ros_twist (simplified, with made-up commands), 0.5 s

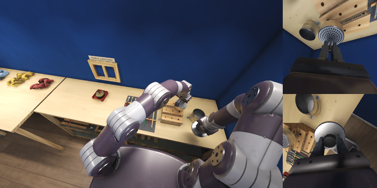R 361 -307 975, 24 -9 -97, -78 -62 -13, 38. L 551 -195 993, 30 -24 -92, 61 79 -1, 15. Base. Head 12 50. Camera 18 13 1643, 63 14 -77, 21 -98 0

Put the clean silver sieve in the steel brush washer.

right_twist: {linear: {x: 0.000, y: -0.001, z: 0.000}, angular: {x: 0.00, y: 0.00, z: 0.00}}
right_gripper: {position: 0.000}
left_twist: {linear: {x: 0.000, y: 0.000, z: 0.000}, angular: {x: 0.00, y: 0.00, z: 0.00}}
left_gripper: {position: 0.000}
cmd_vel: {linear: {x: -0.002, y: -0.221}, angular: {z: 0.007}}
head: {pan: 0.00, tilt: 0.00}
